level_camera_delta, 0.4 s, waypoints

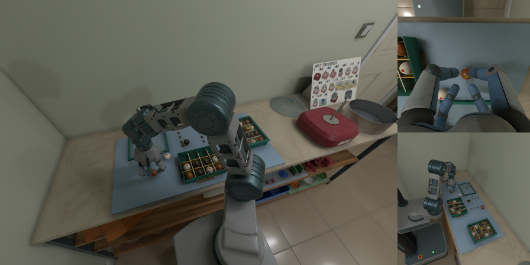R -204 631 375, 0 100 0, -89 1 46, 36, tips 0 -27 157, 27 0 157, 0 28 157, -28 0 157. Base. Camera 705, 0 73 69, 100 0 0

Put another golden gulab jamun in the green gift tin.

R491507500500500501501t500500500i501500500m500500500r500500500 B500500500
